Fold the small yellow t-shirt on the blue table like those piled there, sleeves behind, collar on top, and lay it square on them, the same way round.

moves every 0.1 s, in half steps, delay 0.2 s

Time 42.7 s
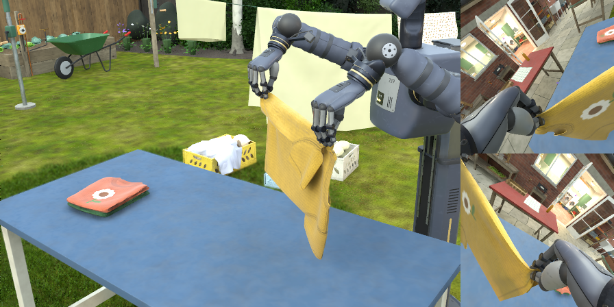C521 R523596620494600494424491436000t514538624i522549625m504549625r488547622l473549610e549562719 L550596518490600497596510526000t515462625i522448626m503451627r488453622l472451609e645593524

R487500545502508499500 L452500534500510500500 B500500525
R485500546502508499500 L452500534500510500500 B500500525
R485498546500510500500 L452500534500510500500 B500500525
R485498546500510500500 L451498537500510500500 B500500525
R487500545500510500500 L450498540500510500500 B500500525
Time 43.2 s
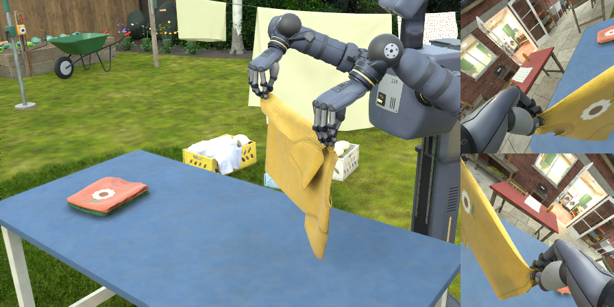C521 R523596620494600494424492436000t514538624i522549625m504549625r488547622l473549610e544563719 L550596517490599497596510525000t515462625i522448626m503451627r488453622l472451609e646593525

R485500546500510500500 L450498540500510500500 B500500525
R486500548501510502500e506496539 L451500537501510502500 B500500525
R486498548501510502500e507496541 L450500535501510502500 B500500525
R485498546500510500500e505502541 L450500535500508500500 B500500524
R485500546502510499500 L451498537500508500500 B500500524
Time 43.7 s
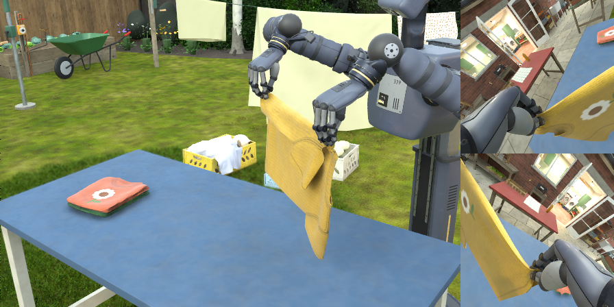C521 R523596620493600494424491436000t514538624i522549625m504549625r488547622l473549610e539564718 L550596518490599498596510525000t515462625i522448626m503451627r488453622l472451609e647592526

R485500546502510499500 L451500537500510500500 B500500524
R485500546500508500500 L453500536498510501500 B500500524
R486500543500508500500 L453500536500510500500 B500500524
R488500542500510500500 L453498536500510500500 B500500523
R486498543500510500500 L454498533500510500500 B500500523
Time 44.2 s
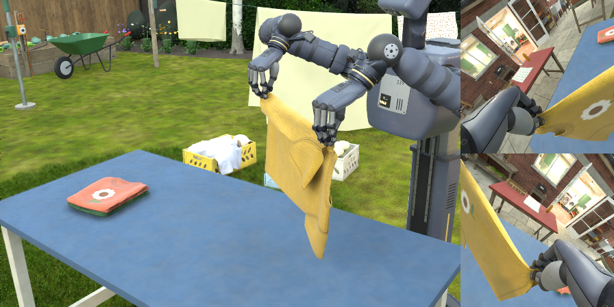C521 R523596620493600494424491436000t514538624i522549625m504549625r488547622l473549610e536565718 L550596518490599497596510525000t515462625i522448626m503451627r488453622l472451609e647591528

R487498545502508499500 L454500533500508500500e462488512 B500500522
R486500543502508499500 L454500533501508502500 B500500522
R488500542500510500500e507502536 L455498533501508502500 B500500521
R487500541500510500500e507502536 L458500534500508500500 B500500521
R488500538500508500500e506506534 L457498532498510501500 B500500521
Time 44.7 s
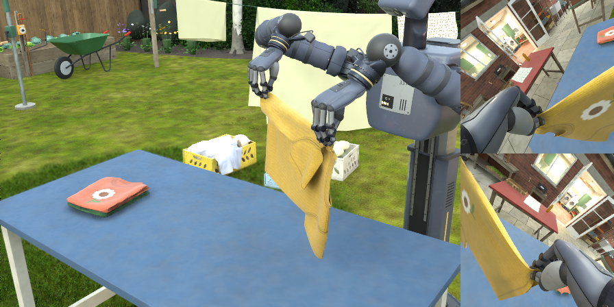C521 R523596620493600495423491436000t514538624i522549625m504549625r488547622l473549610e532567717 L549596518490599498596510525000t515462625i522448626m503451627r488453622l472451609e647589531

R488500538500508500500 L458498529500510500500 B500500520
R488498538500508500500 L461500530500508500500 B500500519
R488498538502508499500 L461500530500508500500 B500500518
R488500538502508499500 L460498528501508502500 B500500517
R489500535500506500500 L462498528501506502500 B500500517
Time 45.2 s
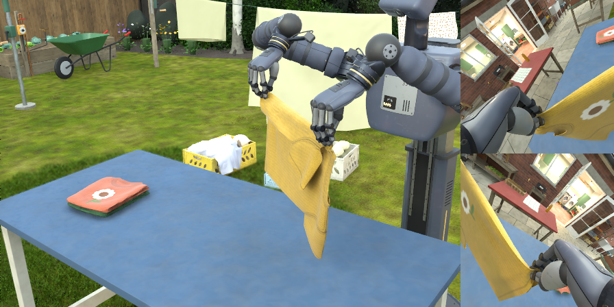C521 R522596621493600494423491437000t514538624i522549625m504549625r488547622l473549610e529568717 L549596518490600497596510525000t515462625i522448626m503451627r488453622l472451609e647588534

R490500533500506500500 L466500526500506500500 B500500516
R491498530500506500500 L469500524500506500500 B500500515
R491498528500506500500 L469498524500506500500 B500500514
R491500528500506500500 L470498522498506501500 B500500514
R492500527500506500500 L472500521498506501500 B500500513
